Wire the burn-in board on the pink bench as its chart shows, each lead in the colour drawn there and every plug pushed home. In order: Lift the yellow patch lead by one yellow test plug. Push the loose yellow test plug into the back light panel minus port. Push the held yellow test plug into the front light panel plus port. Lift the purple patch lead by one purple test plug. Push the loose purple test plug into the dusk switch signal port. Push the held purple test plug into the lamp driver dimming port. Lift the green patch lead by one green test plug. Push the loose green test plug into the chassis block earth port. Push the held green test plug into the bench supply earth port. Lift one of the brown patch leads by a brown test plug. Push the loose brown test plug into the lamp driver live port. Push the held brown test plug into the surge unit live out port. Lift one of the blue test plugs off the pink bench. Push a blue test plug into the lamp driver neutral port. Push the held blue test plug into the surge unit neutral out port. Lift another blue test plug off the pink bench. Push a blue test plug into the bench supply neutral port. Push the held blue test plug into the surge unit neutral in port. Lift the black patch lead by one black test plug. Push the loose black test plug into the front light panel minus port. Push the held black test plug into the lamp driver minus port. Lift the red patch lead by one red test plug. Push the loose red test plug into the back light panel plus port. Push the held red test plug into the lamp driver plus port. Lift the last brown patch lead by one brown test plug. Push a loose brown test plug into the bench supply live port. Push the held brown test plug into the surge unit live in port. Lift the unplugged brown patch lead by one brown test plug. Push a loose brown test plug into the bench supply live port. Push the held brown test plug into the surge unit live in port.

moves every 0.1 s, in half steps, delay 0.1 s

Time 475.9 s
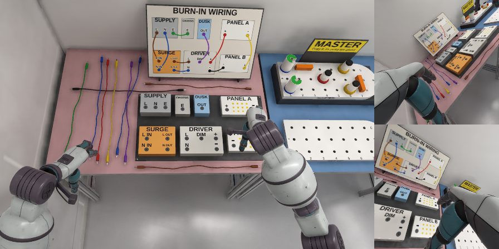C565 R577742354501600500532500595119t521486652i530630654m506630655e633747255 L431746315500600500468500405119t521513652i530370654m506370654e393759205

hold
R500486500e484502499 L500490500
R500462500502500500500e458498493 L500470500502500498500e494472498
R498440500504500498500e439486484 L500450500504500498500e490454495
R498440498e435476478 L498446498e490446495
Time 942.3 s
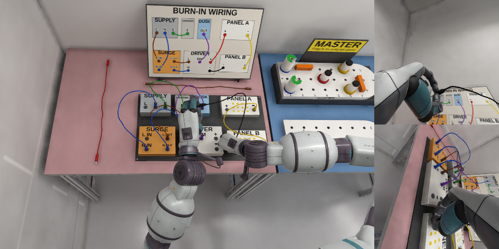C565 R575788356537587531417516553000t520546653i532557652m508568654e687705319 L527723371522540589536581454000t527456633i531431635m509444579e483789225

hold
R508518507
hold
hold
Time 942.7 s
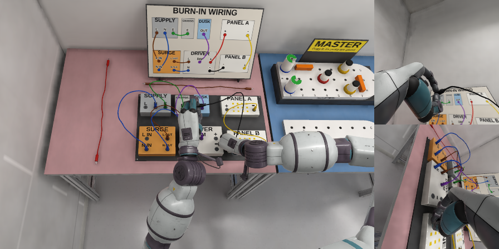C565 R575788356537587531417516553000t520545652i532556652m509569654e687705319 L527723371522541589537581454000t527456633i531431635m509444579e483789225

R507516505t503518494i499497498m499492496 Lt503489495i499511493
R505514504t501506499i500499500m500497499
R501510503t500499500i500501500m501500500
R500508500m500501500 Li502509494
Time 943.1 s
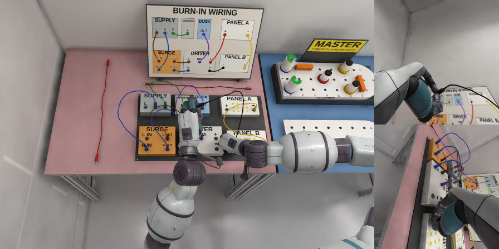C565 R575788356537587531417516553000t520545653i532557652m509569654e687705319 L527723371522541589537581454000t527456633i527431634m509444579e483789225

R501504498t500500499
R501500498i501503501m500501500
R499496497t501499499i501506501m500503499
R499496497t501494500i502513502m500507500
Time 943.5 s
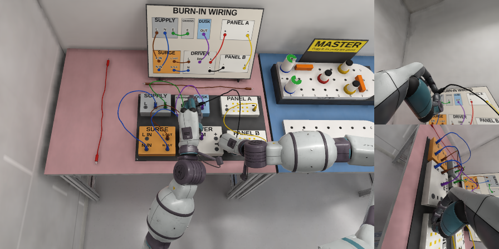C565 R575789356538587531417517554001t520542653i531556651m509571654e686705319 L527723371522541589536581454000t528456633i527431634m509444579e483790226

R500496500t501490500i501525503m500511500
Rt501493501i501516502m500507501
Rt501498501i501515502
Rt501502501i501510502
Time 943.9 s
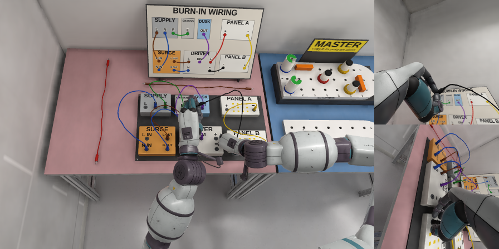C565 R574787356538587531417517553023t521534653i533574653m509581654e687705319 L527723371522540589536581454000t528456633i527431634m509444579e483789226

R500504500502500501500i501511502m500499500
R506500502505500508500i501511502
R511498504511500517500i502510502
R516494504514500520500i501501501
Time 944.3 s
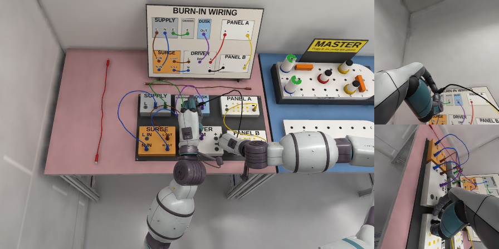C565 R574787356536588533417514554026t522536654i533583654m509580654e688705318 L527723371522541589536581454000t528456633i527431634m509444579e483789226

R515494501513500518500i500495500 Lt501489495
Ri499494499
R504500501503500503500
Ri500498500
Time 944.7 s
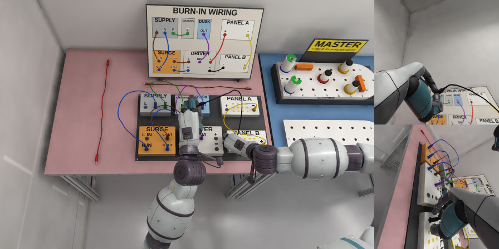C565 R577786357526588539416501554025t522536654i534582655m509580654e695705312 L527723371522540589536581454000t527456633i527431634m509444579e482789226

Rt500503499m500499500
Rt500506500i500496500m500495500
Ri500495500
Rt500504500i500495500m500495500
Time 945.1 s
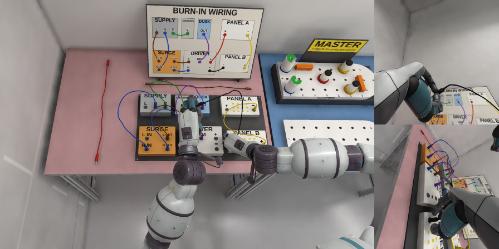C565 R577786357526588540416500554020t522539653i534579655m509578654e695705312 L527723371522540589536581454000t527456633i527431634m509444579e483789226

Rt500505500i500495500m500495500
Rt500505500i500494500m500495500 Lt500490495i502510494
Rt500505500i500494500m500495500
Rt500505500i500499500m500495500
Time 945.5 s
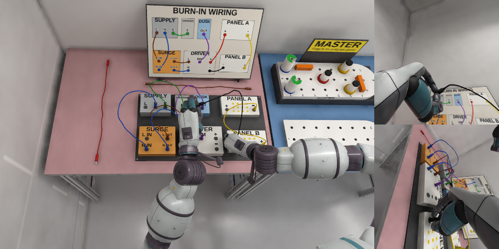C565 R577786357526588540416500554007t522545654i534573655m509572654e695705311 L527723371522540589536581454000t527456633i527431634m509444579e483789226

Rt500500499m500495500
Rt500505498i499495498m500499499
Rt501514495i498490497m499496497
Rt502519494i498488496m499494496
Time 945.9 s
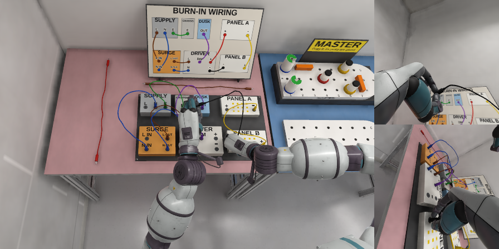C565 R577786357526588540416500554003t522546653i534572655m509567655e695705311 L527723371522541589536581454000t526456633i527431634m509444579e483789226

hold
Rt502516494m500496498
Ri497488496m500499500
Rt502518493i497486495m500498499
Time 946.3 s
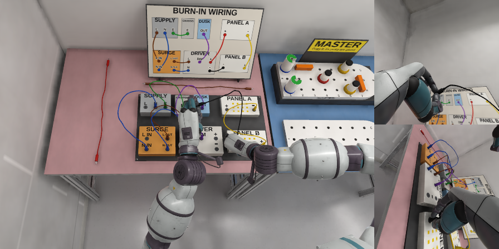C565 R577786357526588540416500554000t522549653i535571655m508564652e695705311 L527723371522540589536581454000t526456633i527431634m509444579e483789226

Rt502520492i496485494m500497498
Rt502515495i497487496m500499500
Rt502518493i496485495m500498499
R500508500t502517494i497486495
R501514503t502519493i497485494
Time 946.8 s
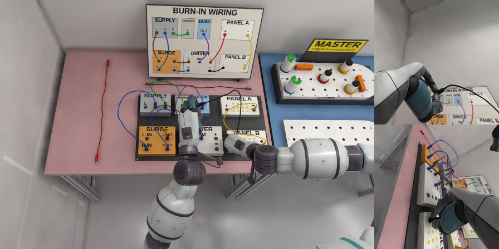C565 R577786357526588540416500554000t521549653i534571656m509564652e695705311 L527723371522540589536581454000t526456633i527431634m509444579e483789226

R501520503500500500500t503521492i497484494m500497499
R503524503t504522491e497502503
R505524504t504522491i496487495m499494497
L500502504
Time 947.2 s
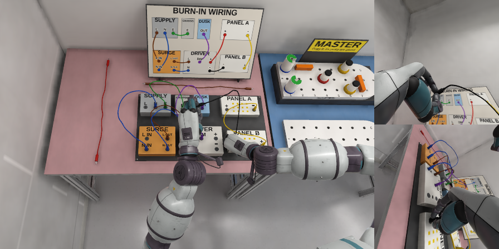C565 R577787357525588541416499554000t520549652i535570655m509563652e695706311 L527723371522540589536581454000t526456633i527431634m509444579e483789225

Lt499490496i502511494
R506522507
hold
hold
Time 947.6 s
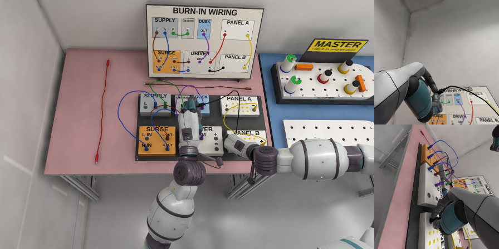C565 R576787357525588541416499554000t519549652i534570655m508562651e695705312 L527723371522540589536581454000t525455633i527431635m509444579e483789225

hold
R504518506t503511496i499493498m500498499
R503514503t500501500i500499500m500499500
R501510503t500499500i500501500m500501500
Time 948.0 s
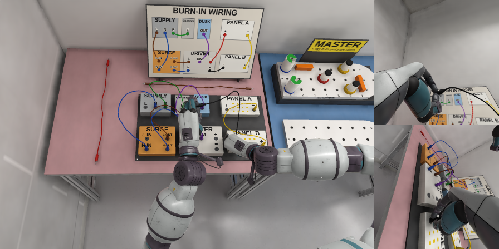C565 R576787357525588540416499554000t519549652i534570655m508562651e695705312 L527723371522540589536581454000t524455633i527431635m509444579e483790225

R500506500
R498502499t500500499i500502500m500502500
R499498497m500503500
R498496499t501496500i500506500m500507501
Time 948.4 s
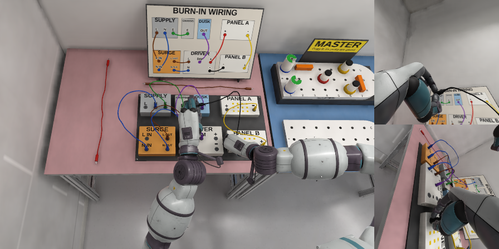C565 R577787357525588540416499554000t518546652i534571655m508563651e695706312 L527723371522541589536581454000t524455633i527431635m509444579e483790226

R498494499t502491501i500509500m501514502
Rt503488501i499509500m501518503
Rt502493501i499504500m501511502
Rt501498500m501503501
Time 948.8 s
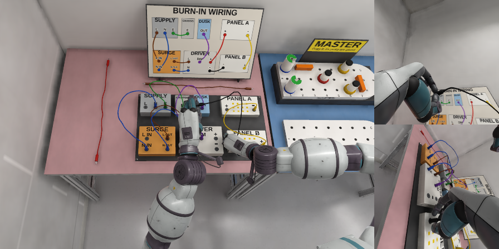C565 R576786357525588540416500554020t520538653i534580655m508577653e695705312 L527723371522540589536581454000t524455633i527431635m509444579e483789226

Ri500499500
hold
hold
hold
R501502498
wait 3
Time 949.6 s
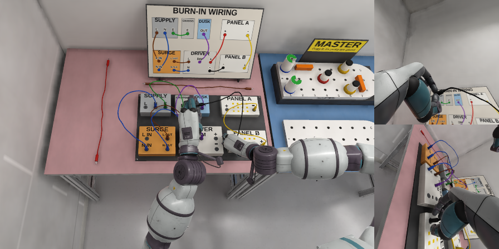C565 R576786357526588540416500554024t521536653i534580655m509581654e695705312 L527723371522540589536581454000t524455633i527431635m509444579e483789226

R495484492
R490464488497502501500
R483440489491512507500
R481428495482524513500
R478424502475534516500e482472525
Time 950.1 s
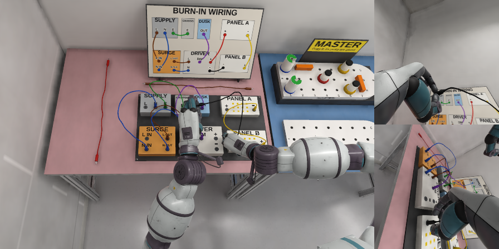C565 R575780355525589537418499557024t521536653i534580655m509580654e694704313 L527723371522540589536581454000t524455633i527431635m509444579e483789226

R481428512470540519500e481470527
R479430516469542520500e480474525
R481434516469542520500t500498500i500502500m500502500
R480432514469542520500
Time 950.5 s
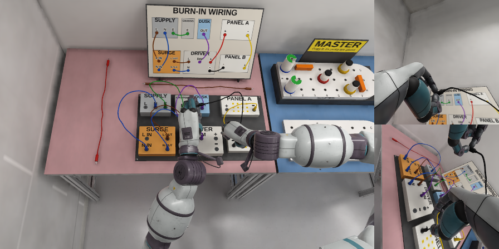C565 R570765356519597513435502576024t521536653i534580655m509580654e691698317 L527723371522541589537581454000t524455633i527431635m509444579e483790226

R479434511469542520500
R479434511469540520500
R479436509470540519500
R479436509470542519500e486480514
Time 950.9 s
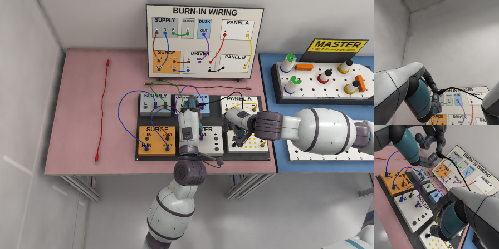C565 R565752357504599488459512590028t521534653i534582655m509582654e688695321 L527723371522540589536581454000t524455633i527431635m509444579e483790226

R478436509471542521500e487480512
R479436509471542521500
R480438508469542520500
R480436508469542521500
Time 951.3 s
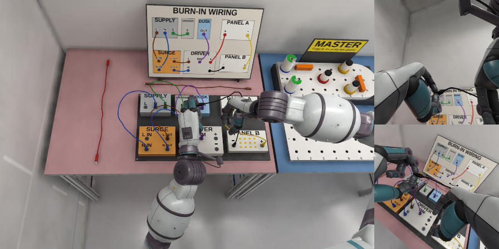C565 R560739358483594469484528595028t521534653i534582655m509582654e686692323 L527723371522541589536581454000t524455633i527431635m509444579e483789225

R481438506471540521500
R481440506471540521500
R481440506469540520500
R479440505469542521500e495488507
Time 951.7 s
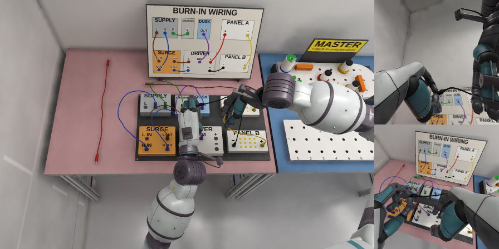C565 R555725359459582459505547588028t521534653i534582655m509582654e684691324 L527723371522541589536581454000t524455633i527431635m509444579e483789226

R475442510469542520500e493488506
R468446522472538519500e485492512
R462454539474534518500
R460480556482524513500
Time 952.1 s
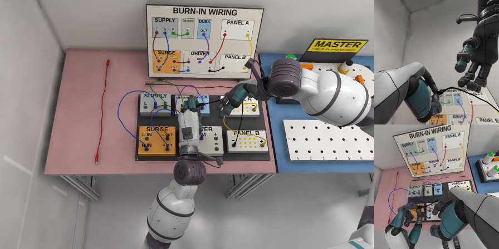C565 R549712361436565459521566572028t521534653i534582655m509582654e683688326 L527723371522540589536581454000t524455633i527431635m509444579e483789226

R459498564489514507500 Lt502491496i503512492
R467506556497506503500
R477508540
R488506521
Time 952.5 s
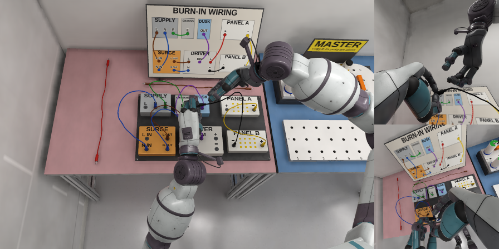C565 R540710373428557461525574563028t521534653i534582655m509582654e674690331 L527723371522541589537581454000t525455633i529431635m509444579e483789225

hold
hold
hold
R500500500
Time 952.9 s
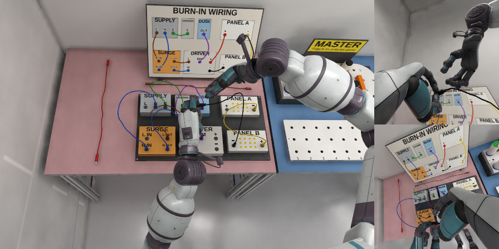C565 R539710376427557462525573563028t521534653i534582655m509582654e672691332 L527723371522540589536581454000t525455633i530431635m509444579e483789226

R500502500
R496516492501504503500
R491532484502510507500
R486544480504510508500
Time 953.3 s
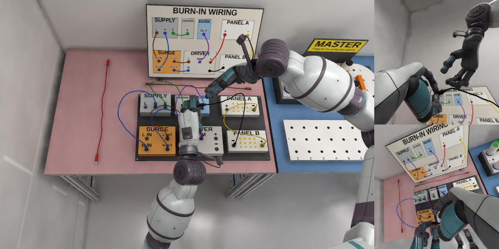C565 R539711375427557463525573563028t521534653i534582655m509582654e673691332 L527723371522540589536581454000t525455633i530431635m509444579e483789225

R484542481504508506500
R480534484503506503500e503512497
R480526486
R486514491
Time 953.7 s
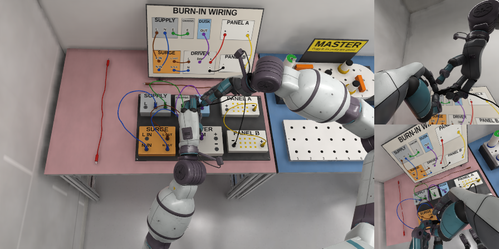C565 R535720372422555469526573563028t521534653i534582655m509582654e674696330 L527723371522541589536581454000t525455633i530431635m509444579e483789226

hold
hold
Rt500502500i500498500m500499500
Rt500505500i500495500m500495500
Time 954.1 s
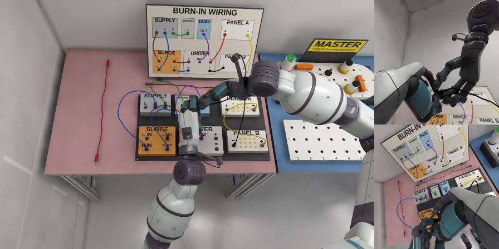C565 R533721370422555469526573563028t521534653i534582655m509582654e674696330 L527723371522540589536581454000t525455633i530431635m509444579e483789226

Ri500495500 Lt503491496
Rt500504500i500494500m500495500
Rt500504500i500494500m500495500
Ri500494500m500495500
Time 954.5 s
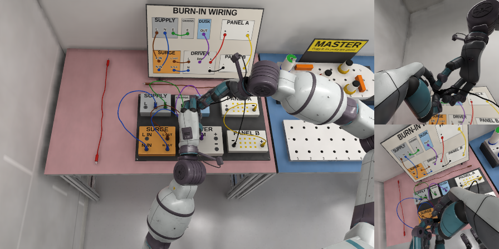C565 R533721370422555469526573563018t521539653i534577655m509577654e674696330 L527723371522541589536581454000t525455633i530431635m509444579e483789226

Rt500504500i500494500m500495500
Rt500504500i500494500m500495500
Rt500504500i500494500m500495500
Rt500505500i500498499m500499500
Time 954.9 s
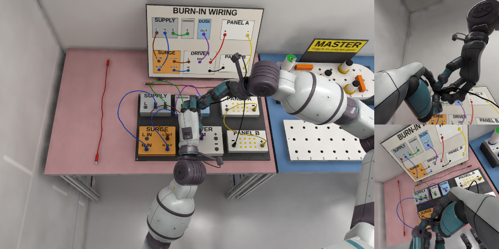C565 R534721371422555469526573563008t521542653i534570655m509571655e674696330 L527723371522541589536581454000t525455633i530431635m509444579e483789226

Rt500506500
Rt500503499i499496499m500498499
Rt501506498i499493499m499495498
Rt501509496i498491497m499493497
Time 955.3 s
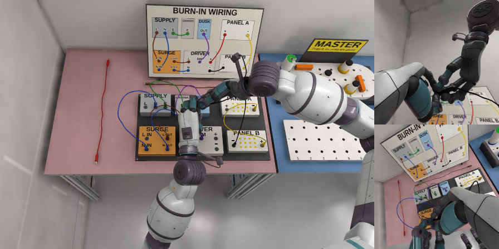C565 R534721371422555469526573563005t521545654i534569655m509571655e674696330 L527723371522541589536581454000t525455633i530431635m509444579e483789226

hold
Rt501511497i498493498m500495498
hold
hold
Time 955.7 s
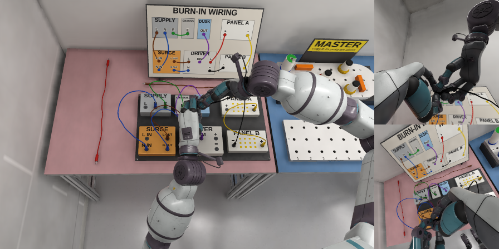C565 R534721371422555469526573563002t521545653i534567655m509568654e674696330 L527723371522540589537581454000t526455633i530431635m509444579e483789225

hold
hold
Ri498492497 Lt502493497i500509494
Lt501498499i500503498
Lt500501500i500499500
